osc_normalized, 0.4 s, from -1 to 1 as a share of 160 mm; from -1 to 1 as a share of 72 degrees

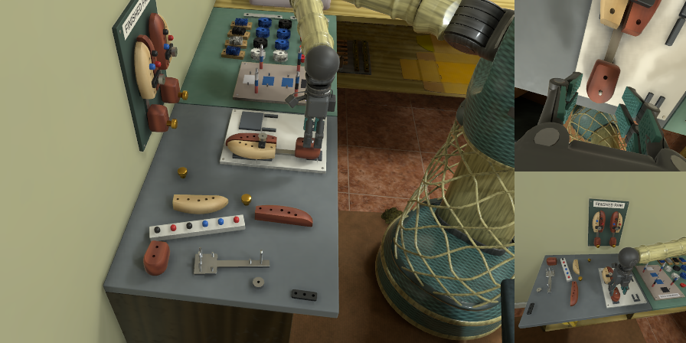R 494 -434 96, 1 1 -100, -80 -59 -1, 64. Base. Camera 1350 99 953, -53 -46 -71, -66 75 2

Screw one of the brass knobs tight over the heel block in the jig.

[0.173, -0.012, 0.153, -0.002, 0.001, 0.169, 0.14, 0.000, 0.000, 0.000]
